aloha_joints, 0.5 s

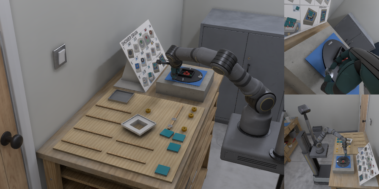R joints -37 43 -67 93 4 54 71, 494 -187 92, 0 -1 -100, -1 -100 1, 9, tips 14 24 91, 15 53 91, 5 38 54. Torso joints 507. Base. Camera 92 1423 947, 30 -81 -50, -94 -35 2
[-0.643, 0.752, -1.164, 1.622, 0.070, 0.939, 1.234, 0.12, 0.014, 0.024, 0.091, 0.015, 0.053, 0.091, 0.005, 0.038, 0.054, 0.507, 0.000, 0.000, 0.000]

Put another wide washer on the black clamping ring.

[-0.221, 0.884, -1.009, 1.265, 0.163, 0.977, 1.069, 0.00, 0.014, 0.027, 0.089, 0.016, 0.049, 0.090, 0.005, 0.038, 0.054, 0.507, 0.000, 0.000, 0.000]
